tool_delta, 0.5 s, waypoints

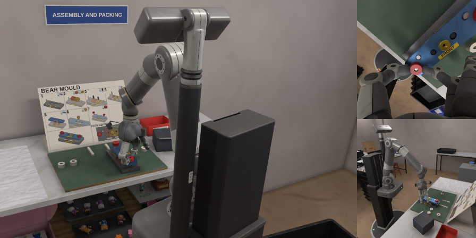R -155 746 1346, 0 100 0, 29 0 96, 25, tips 0 -27 157, 30 120 161, 0 22 159, -30 119 162. Base. Camera 812, 2 38 92, 100 -6 0

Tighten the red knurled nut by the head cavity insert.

R499499500500500597484t500506498i500485510m500490496r500485510 B500500500
